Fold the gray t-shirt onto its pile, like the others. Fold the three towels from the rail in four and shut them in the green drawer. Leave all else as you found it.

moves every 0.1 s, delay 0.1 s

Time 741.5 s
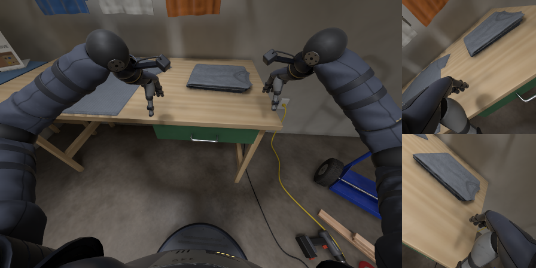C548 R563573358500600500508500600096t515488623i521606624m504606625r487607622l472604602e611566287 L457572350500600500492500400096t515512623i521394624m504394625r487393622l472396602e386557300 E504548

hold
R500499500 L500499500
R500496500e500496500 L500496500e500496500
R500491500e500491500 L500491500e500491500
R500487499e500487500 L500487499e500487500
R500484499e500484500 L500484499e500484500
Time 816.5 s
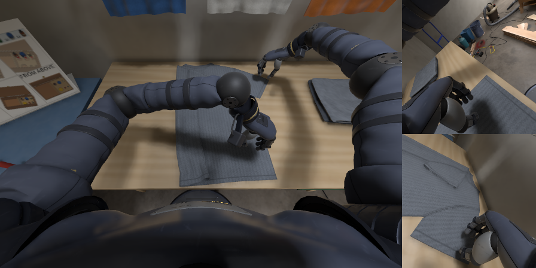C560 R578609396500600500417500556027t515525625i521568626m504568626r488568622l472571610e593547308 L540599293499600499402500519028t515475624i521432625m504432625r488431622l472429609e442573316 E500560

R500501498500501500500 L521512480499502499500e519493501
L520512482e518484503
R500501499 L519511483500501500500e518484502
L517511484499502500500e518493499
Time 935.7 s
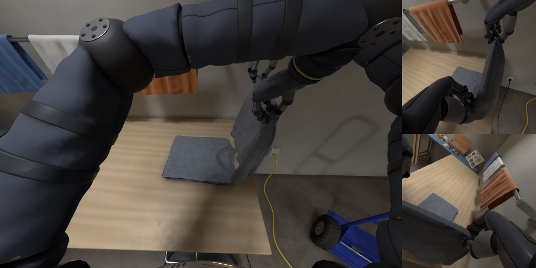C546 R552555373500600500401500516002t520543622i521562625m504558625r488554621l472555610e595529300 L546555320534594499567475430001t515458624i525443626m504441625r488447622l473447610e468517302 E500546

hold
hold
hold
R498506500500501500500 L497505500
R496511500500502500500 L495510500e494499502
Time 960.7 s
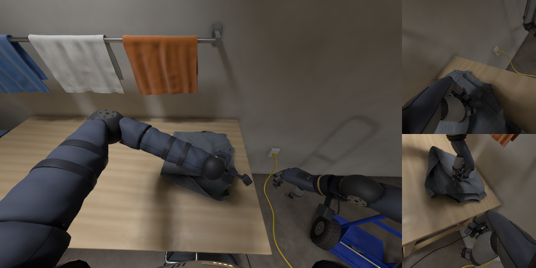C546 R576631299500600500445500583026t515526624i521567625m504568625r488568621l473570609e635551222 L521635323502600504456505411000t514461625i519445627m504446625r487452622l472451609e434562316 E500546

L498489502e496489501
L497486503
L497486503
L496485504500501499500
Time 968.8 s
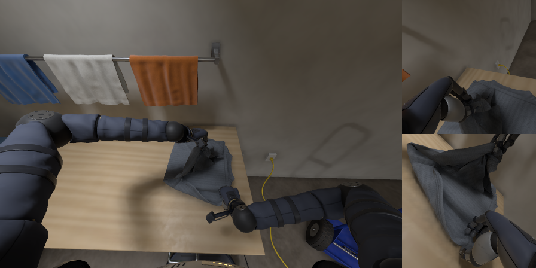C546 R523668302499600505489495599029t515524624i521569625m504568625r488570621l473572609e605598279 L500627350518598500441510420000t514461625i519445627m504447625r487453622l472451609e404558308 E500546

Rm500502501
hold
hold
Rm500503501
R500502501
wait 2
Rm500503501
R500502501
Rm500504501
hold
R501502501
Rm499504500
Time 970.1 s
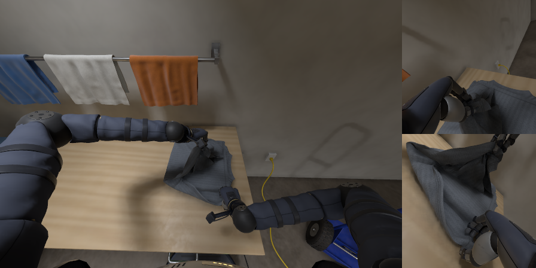C546 R523668302499600505489495599030t515524624i521569625m504569626r488570621l473572609e605599279 L500627350518598500441510420000t514461625i519445627m504447625r487453622l472451609e404558308 E500546

R500502501
hold
Rm500502500
hold
Rm500501501
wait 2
Rt500505500i500496500m500497500r500496500l500496500
Rm500494500l500495500
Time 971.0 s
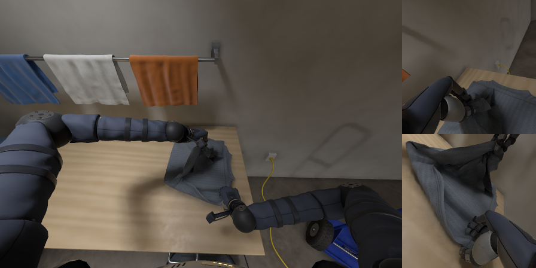C546 R523669302499600505489495599030t515524624i521569625m504570626r488570621l473572609e605599279 L500627350518598500441510420000t514461625i519445627m504447625r487453622l472451609e404558308 E500546

Rt500505500i500495500r500496500
Rt500505500i500495500m500494500r500495500l500494500
R500501500t500504500i500495500m500494500l500494500
Rt500504500i500495500m500494500r500495500l500494500
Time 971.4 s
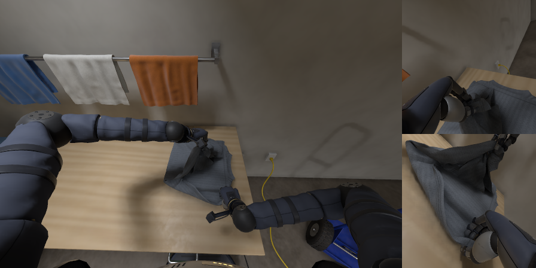C546 R523669302499600504489496599017t515531624i521563625m504563626r488564621l472565610e605599279 L500627349518598500441510420000t514461625i519445627m504447625r487453622l472451609e404557307 E500546

R500502499t500504500i500495500m500494500r500495500l500494500
R500503500t500505500i500495500m500494499l500494500
R500503500t500505500i500495500m500494499r500495500l500494500
R500502499t500505500i500495500m500494500r500495500l500494500
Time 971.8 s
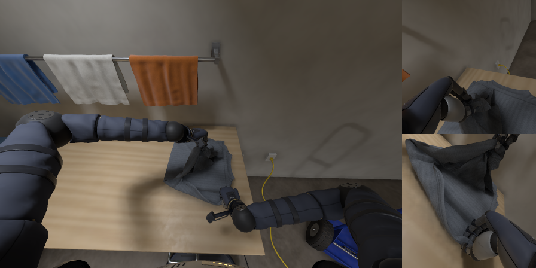C546 R523670302499600504489496599006t515536625i521557626m504556625r488558621l472557610e605599279 L500627349518598500441510420000t514461625i519445627m504447625r487453622l472451609e404557308 E500546

R500502499t500505500i500494500m500495500r500495500l500494500
Rt500506500i500494500m501495500r500495500l501494500
Rt500508500i500493499m501494500r500495500
R500503499t501510497m501497499r500494500
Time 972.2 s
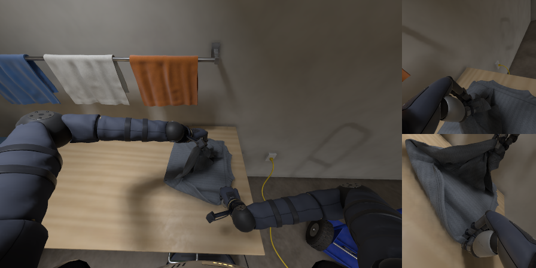C546 R523670302499600505489495599000t515537626i521553627m504551626r487552622l472550610e604599279 L500627350518598500441510420000t514461625i519445627m504447625r487453622l472451609e404558308 E500546

R500503499t502524491i498487495m500493497
Rt503536483i497480491m501490494
R500502499t504539481i498479490m501489494
hold
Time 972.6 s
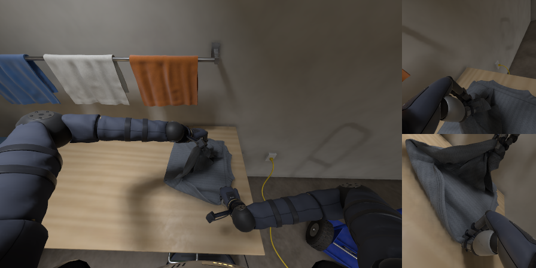C546 R523670302499600504489495599000t516539626i522552626m505549626r487547622l473549610e604599279 L500627350518598500441510420000t514461625i519445627m504447625r487453622l472451609e404558308 E500546

Rt503536482
Ri498478490
R500503500
hold
R500502499
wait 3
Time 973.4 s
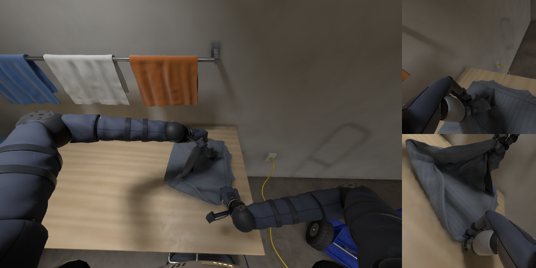C546 R523670302499600504489496599000t516540626i521553626m505549625r488547622l473549610e604599279 L500627349518598500441510420000t514461625i519445627m504447625r487453622l472451609e404558308 E500546

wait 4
R500498500
R501493500499500500500
R501488501
R500485502
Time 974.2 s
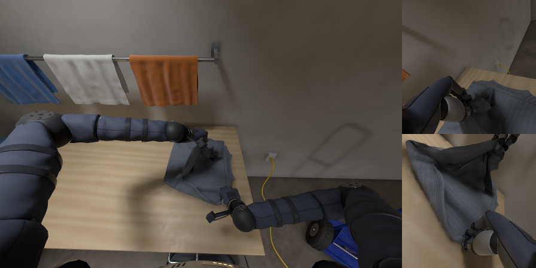C546 R523669302499600504489496599000t516540626i521553626m506549625r488547622l473549610e605598279 L500627349518598500441510420000t514461625i519445627m504447625r487453622l472451609e404557308 E500546

R500484502500500499500
R501484503
R501484504500499500500
R500485505501498500500e504490505
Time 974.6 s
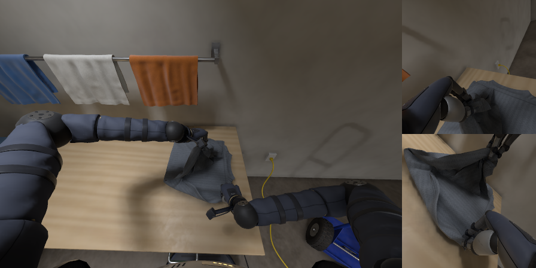C546 R524662303500600503489497599000t516540626i521553626m506549625r488547622l473549610e606596280 L500627349518598500441510420000t514461625i519445627m504447625r487453622l472451609e404557308 E500546

R500485506502497500500e504489505
R501485507502497500500e505490503
R501486508502498501500e505491502
R501488509502498501500
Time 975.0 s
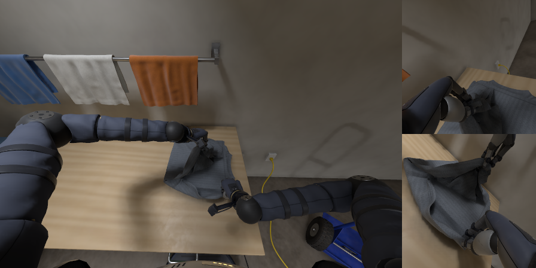C546 R524655305499600506485494599000t516540626i521553626m506549625r488547622l473549610e608592281 L500627349518598500441510420000t514461625i519445627m504447625r487453622l472451609e404558308 E500546

R501490509501498500500
R501492507501498500500
R500495504
R500498501
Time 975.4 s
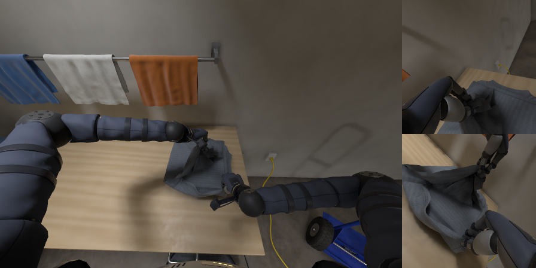C546 R524651309499600508482492598000t516540626i521553626m506549625r488547622l473549610e609588282 L500627349518598500441510420000t514461625i519445627m504447625r487453622l472451609e404557307 E500546

hold
hold
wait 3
R500496504501498500500
R500492508502496500500
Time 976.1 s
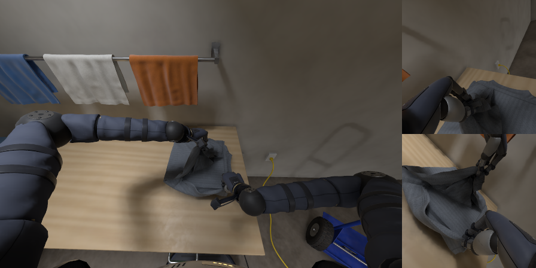C546 R524650309498600508482492598000t516540626i521553626m506549625r488547622l473549610e610588282 L500627349518598500441510420000t514461625i519445627m504447625r487453622l472451609e404557308 E500546

R501491510502495501500
R501492512502495501500
R502493513503494501500
R502495514503494501500
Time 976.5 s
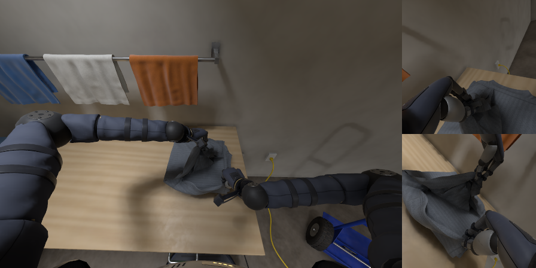C546 R525647314497599511475489596000t516540626i521553626m506549625r488547622l473549610e612584282 L500627349518598500441510420000t514461625i519445627m504447625r487453622l472451609e404557308 E500546

R502498516502494500500
R501501517501494500500
R501503518500494501500e502490503
R502505519500494500500
